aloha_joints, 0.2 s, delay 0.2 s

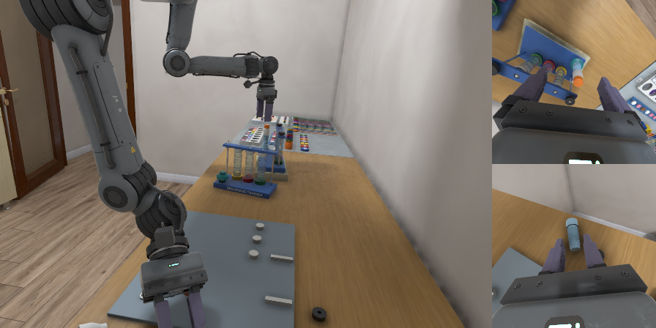R joints 11 45 -86 53 30 -48 -59, 312 -586 43, 46 -67 -58, -83 -56 1, 35. L joints -14 -6 25 112 3 -97 -4, 310 385 222, 0 0 -100, -42 91 0, 94. Torso joints 710. Base. Camera 425 -903 428, -13 94 -31, 99 16 6
[-0.244, -0.106, 0.439, 1.958, 0.056, -1.693, -0.069, 1.00, 0.194, 0.784, -1.499, 0.929, 0.529, -0.843, -1.026, 0.38, 0.710, 0.000, 0.000, 0.000]

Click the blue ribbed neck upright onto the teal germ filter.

[-0.244, -0.106, 0.439, 1.958, 0.056, -1.693, -0.069, 1.00, 0.214, 0.679, -1.490, 0.688, 0.475, -0.716, -0.962, 0.38, 0.710, 0.000, 0.000, 0.000]
